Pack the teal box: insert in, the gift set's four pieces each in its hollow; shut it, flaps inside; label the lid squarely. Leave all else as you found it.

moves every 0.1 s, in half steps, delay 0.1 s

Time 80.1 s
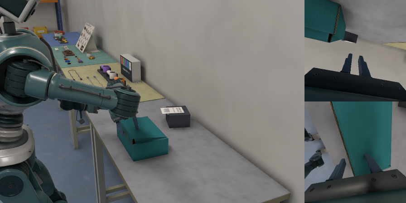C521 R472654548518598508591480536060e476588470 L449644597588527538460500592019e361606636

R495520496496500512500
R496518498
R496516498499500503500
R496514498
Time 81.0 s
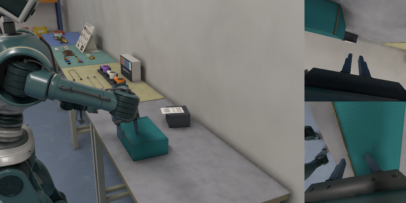C521 R472657548513599507592485536060e475590470 L449644597588527538460500592019e361606636

R500468500 L527512510500508519500
R504456502500500500500 L536514513504510526500
R506460499e508472498 L539518514507512531500
R521466496500496500500 L542518515512514532500
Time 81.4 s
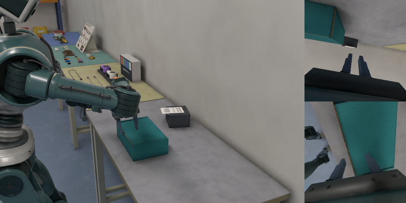C521 R472651548513599507592486537059e476587470 L454647600586539534466493594019e363604637

R534474494498488501496 L539516514516514530500
R531486493497478502500 L536514513519514528500
R523492495496468500495 L537512515520516525503
R520496498496464500500 L535512516522516522500e538482501
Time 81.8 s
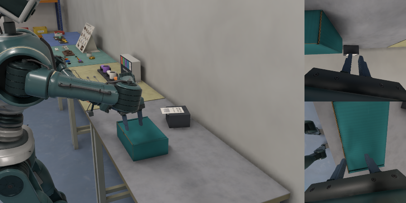C521 R478646546512599506587487548052e477583468 L463650603579553531480474595019e370600638

R519498496494464501496 L533512515526516519500e539484500
R520498495493462500500 L534510514528516516500
R523498495495462499496 L534510514529516513500
R523500495495464499500 L533508513530518510500
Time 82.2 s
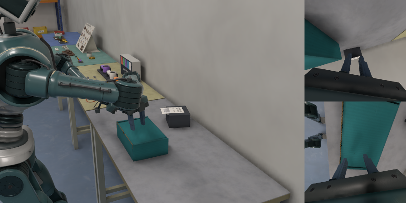C521 R482645546510599505569489571044e478581468 L471652606575557533496454589022e378597638

R522500494495464499496 L532508514531518509500
R523500495496462498500 L532506514531518505500
R523500495496464498497 L531506512530518503500
R523500495496464498500 L532506514531518500500
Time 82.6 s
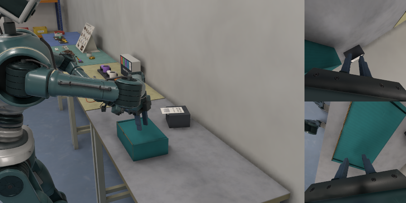C521 R487646544511599504547491588037e478579467 L478654609577553536511435575022e384596636

R526500496495464496496 L532506511529520499500
R526502496495462496500 L531504509528520497500e517496494
R523502495495462496496 L530504510529520494503
R525500494495464496500 L531502509527522491500
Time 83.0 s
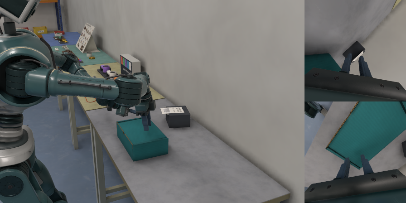C521 R493646543513599504516494598029e479577467 L486655612584542535520418553025e389596635

R526500496497464495497 L528504508527522491500
R526502496498462497500 L528502508526522489500
R526502496497462495496 L530502507525522487500
R526500496497464495500 L529502506524522486500
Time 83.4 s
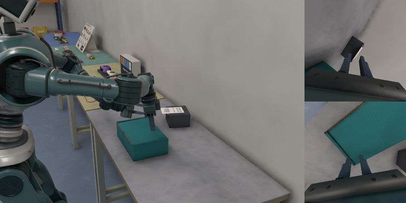C521 R498646543514599505492496600022e479577466 L492655614591531528520408535025e390597634

R526500496497464495497 L526502505523522484500
R521502496500468496500 L525502506521522485500
R517502497500476496500 L526502505520524483500e513508487
R511500498499486498500 L526502505519524481500
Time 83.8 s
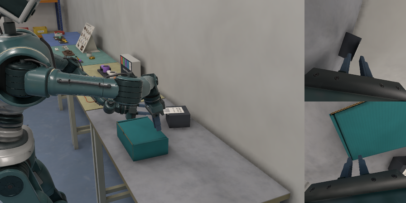C521 R503646542517598508467498594019e479576465 L498656615597516516513402515025e391600631

R503500501 L525500503519524481500
L519502500516522483500
L514500501511518487500
L507502500508510493500
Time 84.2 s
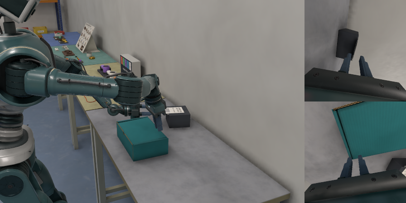C521 R504646542517598508463499593019e479576465 L503656616600501498501400500025e396603626

hold
L499500498500500500500
hold
L500500500
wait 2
L512502500
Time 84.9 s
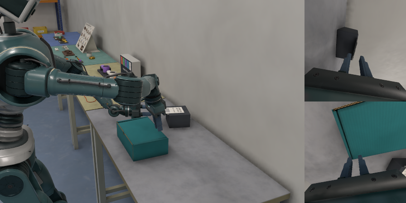C521 R504646542517598508463499593019e479576465 L504656616600500497500400499025e397603626

L521506499500500500497
L525506499
L526506501498500501497
L526502501
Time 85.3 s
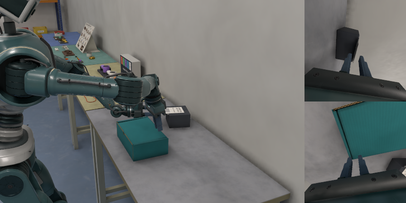C521 R504646542517598508463499593019e479576465 L508657616600500497500400499021e401605622

L525500499
L522500498
L518500499
L512500500
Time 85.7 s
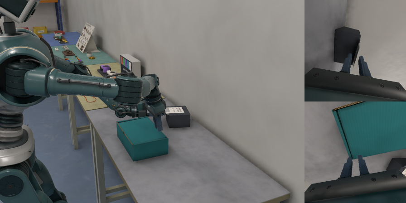C521 R504646542517598508463499593019e479576465 L513657616600500497500400500021e404606618

hold
hold
L500500500500500500479
hold
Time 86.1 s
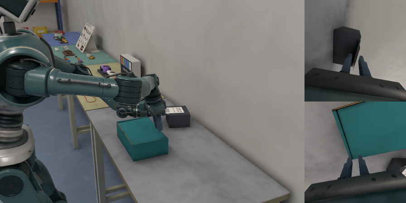C521 R504646542517598508463499593019e479576465 L514657616600500497500400500021e405606617

hold
hold
hold
hold
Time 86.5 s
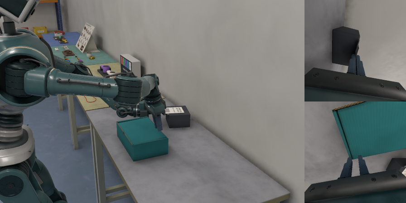C521 R504646542517598508463499593019e479576465 L514657616600499497499400499000e405606617

hold
hold
L500490500499500505500
L501474502498500508500
L501456502499500510500
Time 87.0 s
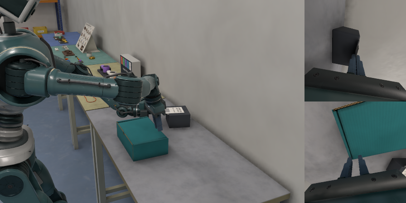C521 R504646542517598508463499593019e479576465 L514655616600502497502400500000e404603621

L498448501498500513500
L498452497499500510500e482458536
L496462493499500505500e489468525
L490468483499498503500
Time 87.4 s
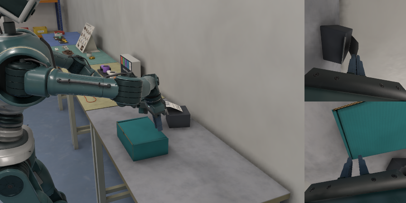C521 R504646542517598508463499593019e479576465 L514645616600509497509400500000e400595629

L481470469499494503500
L469476449501492502500
L457484433501490502500
L451494422499490503500e497500502
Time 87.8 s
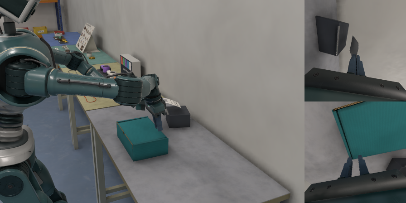C521 R504646542517598508463499593019e479576465 L509640607599511502511401501000e397593632

L450500421499490503500e506506494
L449502419500490500500e508518486
L448506417500490500500e511526479
L449506419498490501500e515530475
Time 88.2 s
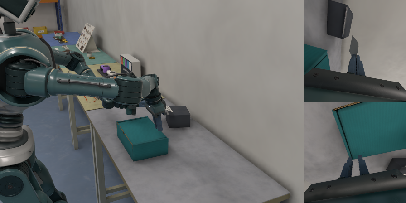C521 R504646542517598508463499593019e479576465 L497639589599512510512401502000e398596629

L449506419499490503500
L448508417499490503500
L450510418498490501500
L456512426498490501500e521542450
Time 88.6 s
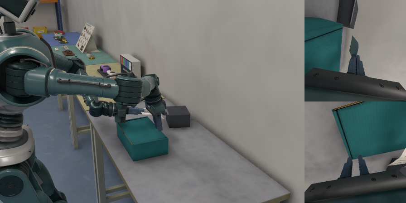C521 R504646542517598508463499593019e479576465 L485641571597515517514401504000e401605621

L461512435500492500500
L471512452500494500500
L480510467
L492504484500498500500
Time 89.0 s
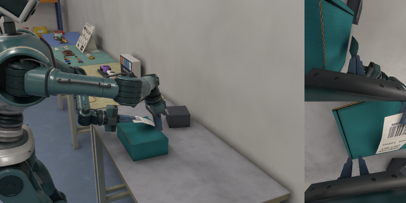C521 R504646542517598508463499593019e479576465 L478644559596515522514401505000e404611614

hold
hold
hold
hold
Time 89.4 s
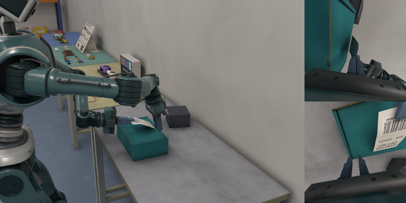C521 R504646542517598508463499593019e479576465 L477644557596515523514401505000e404612612

R495502515 L499508498
R488504531 L498518497
R481506549 L498524497
R476508561501500497500 L499526498
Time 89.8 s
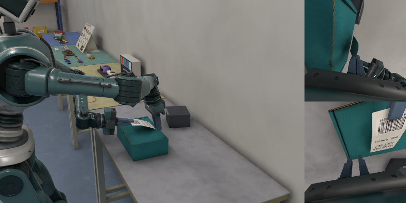C521 R503647545517598508463499593019e479576468 L477646556596515523514401505000e404613611

R473508568 L497524499
R473510568 L497522499
R479512555
R485518537 L500504500
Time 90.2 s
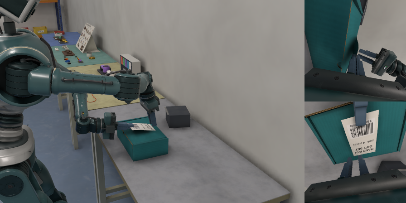C521 R497649561518598508463499593019e476579484 L477652556596515523514401505000e403616610

R492522521
R496522509
R498514501
hold
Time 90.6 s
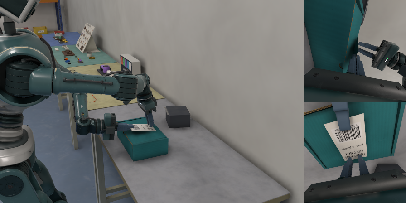C521 R495653565518598508463499593019e474581488 L477652556596515523514401505000e403616610

hold
hold
R500502500
R500506500
R500510500
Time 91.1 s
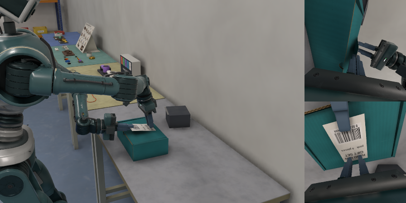C521 R495654565518598508463499593019e474582488 L477652556596515523514401505000e403616610

R500510500
R500510500
R500512500
R500500500 L500500500
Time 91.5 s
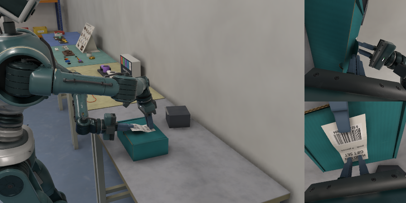C521 R495655565518598508463499593019e474582488 L477652556596515523514401505000e403616610

hold
hold
hold
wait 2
R503504501
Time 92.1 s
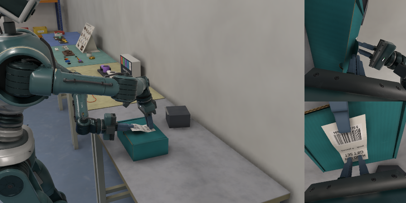C521 R495655565518598508463499593019e474582488 L477652556596515523514401505000e403616610

R503506501498500501500 L500500500500500500510
R504508500
hold
hold
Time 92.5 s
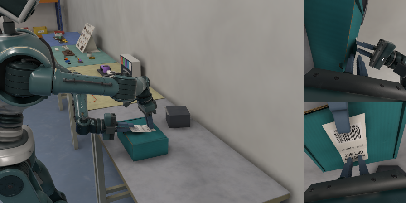C521 R495655565517598507463499593019e474582488 L477652556596515523514401505010e403616610

hold
hold
L486498497
L471496494
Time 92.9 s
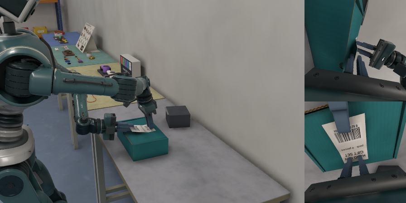C521 R495655565517598508463499593019e474582488 L476652556596515523514401505010e402616610

L453494496
L444490504500500500506
L448486522e476492531
R502506499 L456484543500500500510e473480544
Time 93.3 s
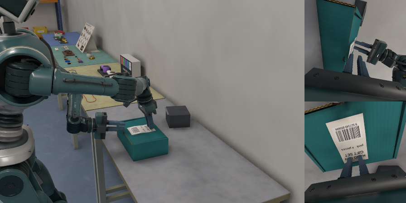C521 R495655565517598508463499593019e474582488 L464649557596515523514401505016e398616614

R499496498 L463482555e466474551
R492484495 L465482561500500500506e461472552
R472484489 L466482560e459468553
R456494482 L465482558501500497506e459468548
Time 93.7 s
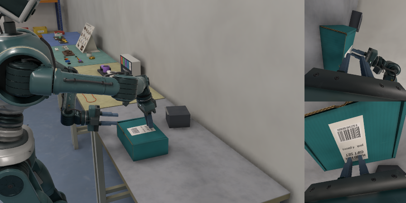C521 R492653564517598508463499593019e475581486 L456646570596516523515401505029e389610626

R462508483 L465484558e455466546
R477516493 L465484558500498500506e451462543
R489518497 L465484558e448460541
R496514498 L468484555500500500503e447460537
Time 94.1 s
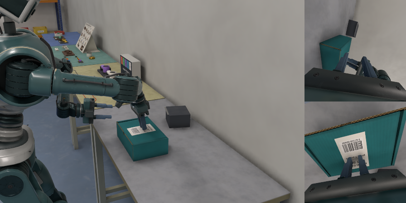C521 R487655561517598507463500593019e475582484 L448642583596515523514401505041e379601635

L475488543e457466529
R499506498 L484492531
R496496498 L491496517
R490484495
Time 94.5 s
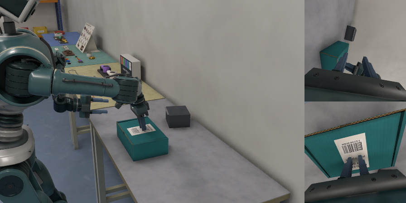C521 R486655561517598507463500593019e475582484 L444640590596515523514401505044e371596640

R474482488
R457494484
R463508485
R478516490
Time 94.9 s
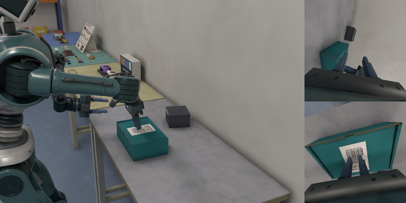C521 R479654558518598507463500593019e476581481 L444640590596515523514401505044e371596640

R490518495
R496514498
R500508500
hold
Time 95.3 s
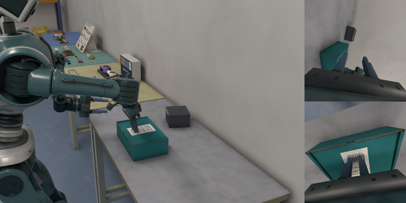C521 R478656557518598508463499593019e476582481 L444640590596515523514401505044e371596640

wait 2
R502490499
R502470496500500500503
R506446487
R509436469500500500509
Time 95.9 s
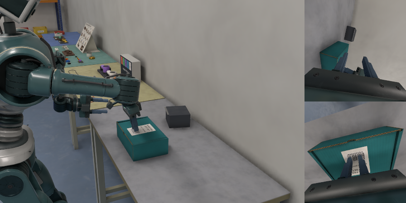C521 R478651557517598508463499593022e477578478 L444640590596515523514401505044e371596640

R515446440
R519464419500500500507
R520474406
R521478403500500500506
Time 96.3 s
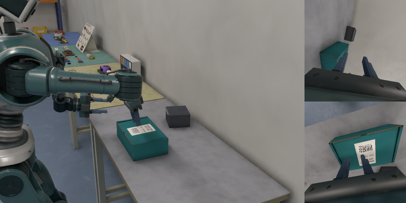C521 R482641542518598508463499593037e479572461 L444640590596515523514401505044e371596640

R519480411
R516482422
R513486443
R509492462
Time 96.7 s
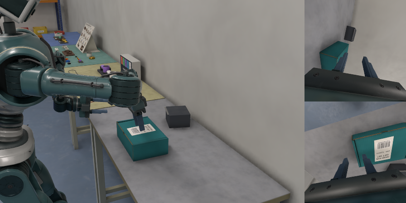C521 R485637526518598508463499593043e477570447 L444640590596515523514401505044e371596640

R505496481
R501500495498500501503
hold
hold
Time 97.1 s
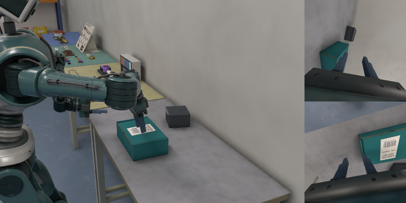C521 R486636520517598508463499593046e476569441 L444640590596515523514401505044e371596640

hold
hold
hold
hold
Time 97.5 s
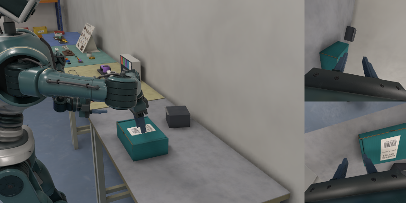C521 R486636520517598507463500593046e476569442 L444640590596515523514401505044e371596640

hold
hold
hold
hold
